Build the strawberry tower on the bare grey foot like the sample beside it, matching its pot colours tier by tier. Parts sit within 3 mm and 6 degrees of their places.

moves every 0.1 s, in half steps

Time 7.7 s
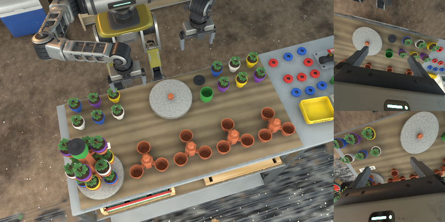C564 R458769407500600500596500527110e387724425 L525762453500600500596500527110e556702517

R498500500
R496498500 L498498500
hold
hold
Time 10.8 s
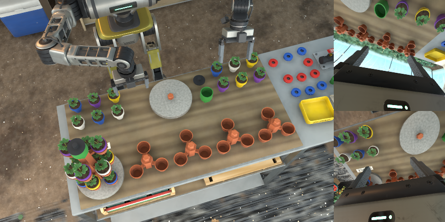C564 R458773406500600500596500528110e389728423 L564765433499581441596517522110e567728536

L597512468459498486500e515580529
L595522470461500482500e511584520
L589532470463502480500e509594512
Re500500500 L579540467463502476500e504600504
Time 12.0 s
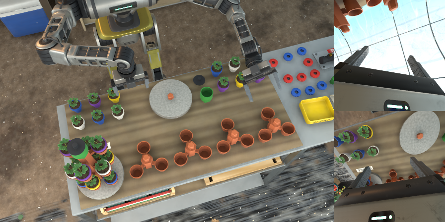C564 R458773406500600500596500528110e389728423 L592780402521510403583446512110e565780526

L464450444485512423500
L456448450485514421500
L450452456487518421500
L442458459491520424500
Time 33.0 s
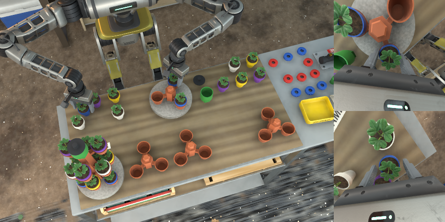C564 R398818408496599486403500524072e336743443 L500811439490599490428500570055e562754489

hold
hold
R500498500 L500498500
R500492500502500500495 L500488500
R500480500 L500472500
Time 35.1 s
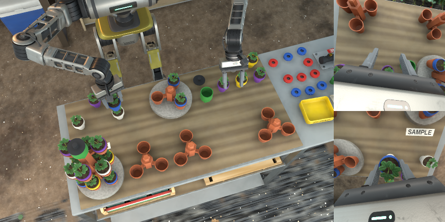C564 R438787399507599488414500449052e368727426 L564795421507583445401500487060e571752522

R599530532500458500500 L593512434478454493500
R596528540500458498500 L591512432476454491500e494508446
R592528544500460498500 L589514430479452487500
R590526548500462500500 L587512428479454487500
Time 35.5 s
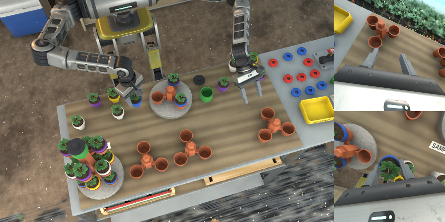C564 R459793406510599490434499425052e385731422 L584798408531573439411500454060e570754511

R582524548500470500500e574508497 L587514424483458487500
R570520545500480498500e564502503 L585514424487464487500
R552518536500490498500e550508502 L569510431490476492500
R541514530500494500500e540506504 L553510442494488496500
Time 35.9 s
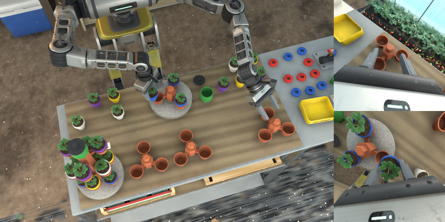C564 R477798416512599492450500413052e399732422 L604802390555562444429500430060e563759492

R529508521 L534506459
R517504513 L517504475
L507500486500500498500
hold
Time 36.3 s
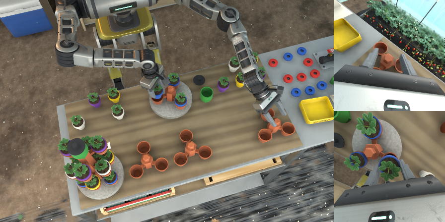C564 R481800420512599493452499413052e404733423 L610803385557561445430500428060e558760484

R500500500
hold
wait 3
L498498498
hold
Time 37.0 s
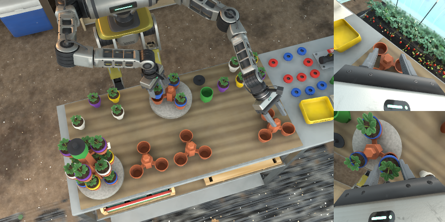C564 R481800420512599493451499413052e404733423 L610803384557561445430500428060e558760483

hold
hold
R498508500 L500508502500500500506
R498516500 L502516502
R498528500 L504532502498500500495
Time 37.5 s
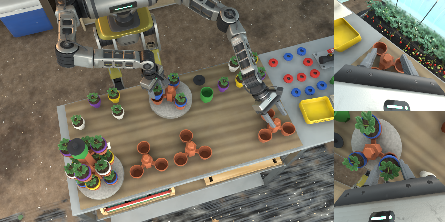C564 R481801420512599492451499413052e403734423 L610804385557561445430500428066e558761483

R500534502 L504542502
R500536502 L502546502
R500534500 L500540500
R498526500 L500530500
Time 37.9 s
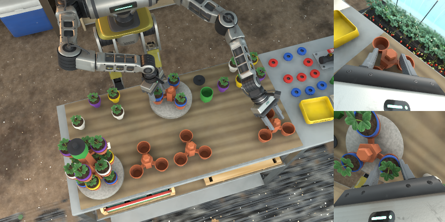C564 R481809420512599493452499413052e404737422 L610813385557560444430500428060e556765482

R500516500 L500520500
R500508500
R500502500500500500513 L500502500500498500474
hold
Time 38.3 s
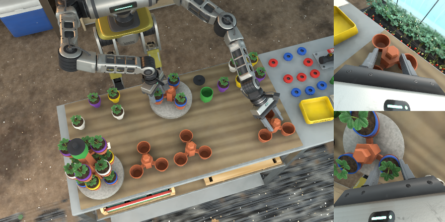C564 R481811420512599493452499413052e404738422 L610816385557560444430500428060e555766482

L500500500500500500500
hold
L500496500
R500494500 L500488500
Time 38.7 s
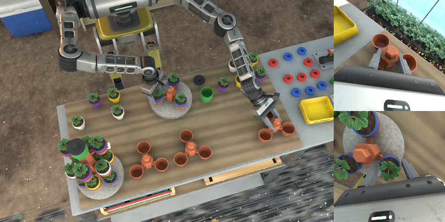C564 R481811420512599493452499413065e404738422 L610816385557560444431499428042e555766482

R500484500 L496476502500500500490
R500468500 L480464507500502500500
R498458500 L459456514500506500500
R490452502 L431450521500514500500
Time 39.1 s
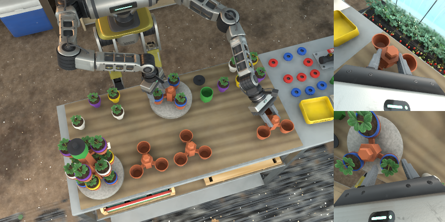C564 R481806420512599493452499413065e404736422 L607810386557560444430500429042e559763487

R480452503500498500500 L409446526500526500500
R460460504500496500500 L397448530500538500500e537470574
R442472505500492500500 L395452529500546500500e529472567
R422484507500488500500 L393456529500550500500e523476565
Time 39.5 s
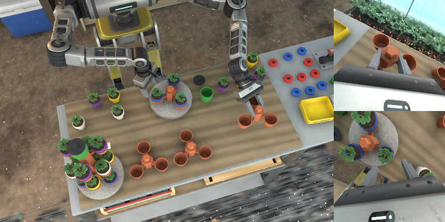C564 R473797421513599493454499411065e395731422 L585798392541560431414500449042e567757502

R410496508502484500506 L393458529500552500500
R403504510502484500500 L391460529502552500500
R403508510500484500500 L391460529500552502500
R403514510500484502500 L390462533500552502500
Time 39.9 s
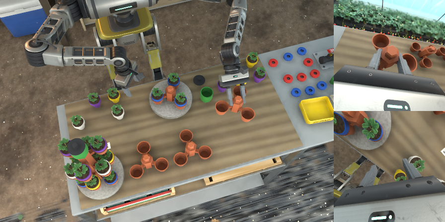C564 R453797422514599494465500406071e374732424 L562789399513560421401500484042e570753513

R409518510502484502500e413510524 L390464533500552500500
R422520509502486502500 L388464533500550500500
R436522505500490500500 L386468535500550500500
R452524504 L388472537500552500500
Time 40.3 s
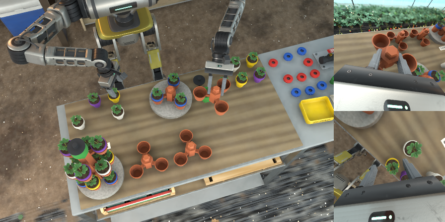C564 R436801424514599496475500403071e357735429 L539782406484560422402500520042e571752518

R466526505500498502500 L386478537500552502500
R480522503 L386482539500552502500e500494492
R492514500 L386490541500550500500e501494484
R498508500 L388498541498544500500e499498478
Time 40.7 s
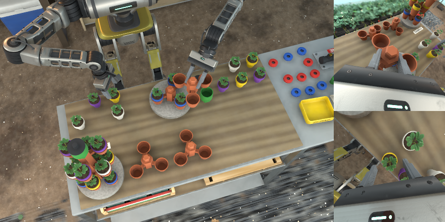C564 R431805425514599496476500403071e353737431 L518778414459560431414500551042e570750516

L394508539500534500500e497502474
L413516532500522502500e495504474
L435522523500512502500
L463524512
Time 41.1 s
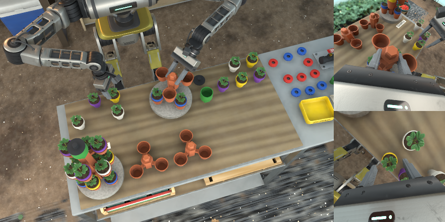C564 R431806425513599496475500403071e353738431 L497781421445560442427500568042e570751511

L484522505
hold
hold
L502500500
hold
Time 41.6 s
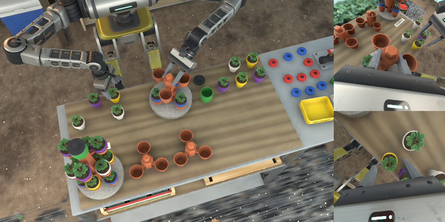C564 R431806425513599496475500403071e353738431 L494784423444560442428500569042e570752511

hold
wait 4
L504504500
L504508500
L504512500
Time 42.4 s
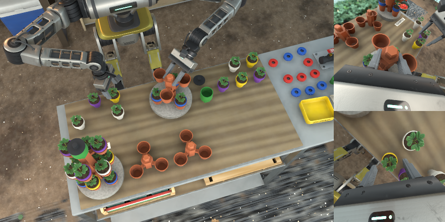C564 R431806425513599496475500403071e353738431 L494786423444560442428500569042e570753511

L502516500
L500518500
L500518500
L500518500
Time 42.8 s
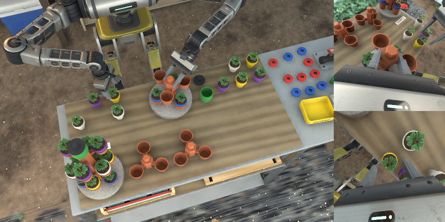C564 R431806425513599496475500403071e353738431 L495789422444560442428499569042e570754511

L500516500
L500512500
L500510500
hold
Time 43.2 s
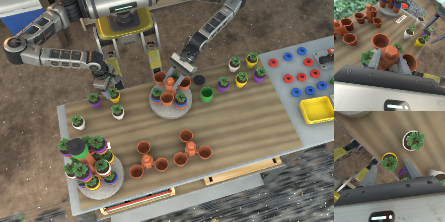C564 R431805425513599496475500403071e353738431 L495792422444560442428500569042e570755511

hold
L500502500500500498512
hold
L500500500500500500500
